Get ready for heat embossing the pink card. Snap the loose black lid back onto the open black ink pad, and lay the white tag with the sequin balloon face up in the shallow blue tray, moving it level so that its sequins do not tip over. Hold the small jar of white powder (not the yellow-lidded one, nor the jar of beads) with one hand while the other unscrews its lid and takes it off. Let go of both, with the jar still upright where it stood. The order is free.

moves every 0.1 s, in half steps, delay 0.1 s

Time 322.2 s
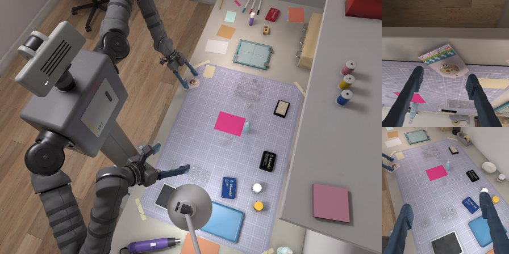C565 R470720318555568549577484438124e401731233 L481808459550582472548500588082e421687516

L483500512500470500500
L489500507
hold
L499500502500498500500
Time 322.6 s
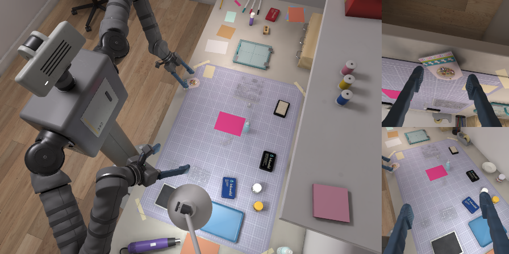C565 R470720318555568549577484438124e401731233 L478808461554582481533500594082e417688517

hold
hold
L499506492500492500500
L497512485500484500500
L497520482500478500500
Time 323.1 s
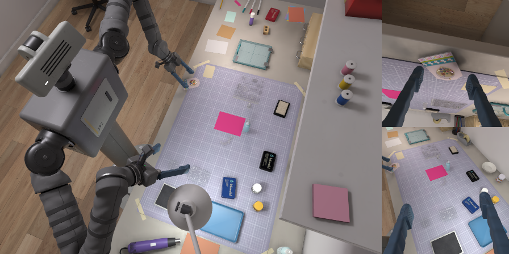C565 R470720318555568549577483438124e401731233 L478809461554582482532500595082e417689517

L497522487500480500500
L498520493500486500500
L497518497
L496512505
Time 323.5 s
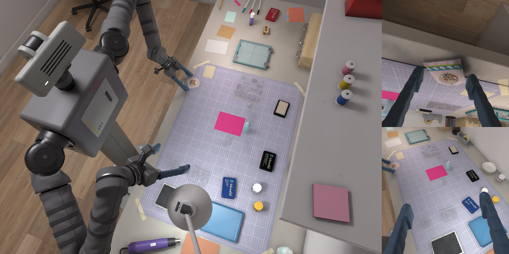C565 R470720318555568549577483438124e401731233 L478812458556582488521500598082e423695517

L494506511
L489502517
L486502520
L484502520
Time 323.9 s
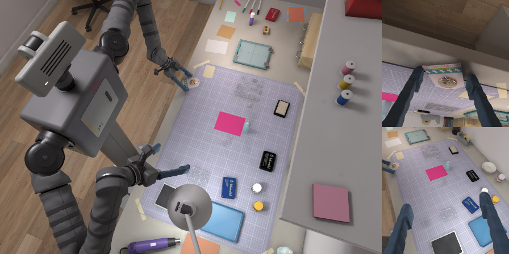C565 R470720318555568549577484438124e401731233 L477813459556582489520500598081e423695517

L485502521
L485502521
L488502521
hold
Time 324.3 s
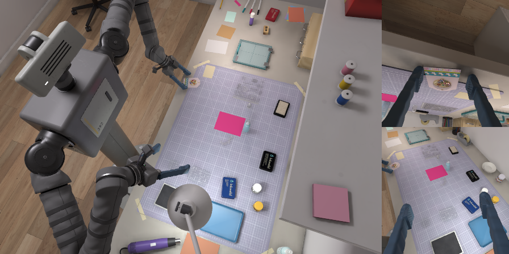C565 R470720318555568549577484438124e401731233 L475813463556582489520500598081e420693517

L495502509
hold
hold
hold
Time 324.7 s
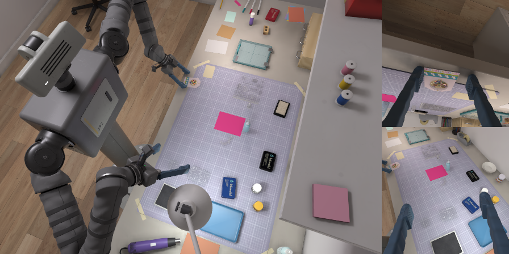C565 R470720318555568549577484438124e401731233 L474813464556582488520500598081e418692517

hold
L502502494
L506502487502498501500
L512502482
L521502481
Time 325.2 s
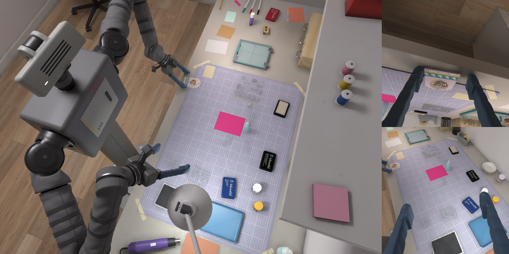C565 R470720318555568549577483438124e401731233 L474813463556582489519500598081e418693517

L523504488
L522506492
hold
L510504498500498497490
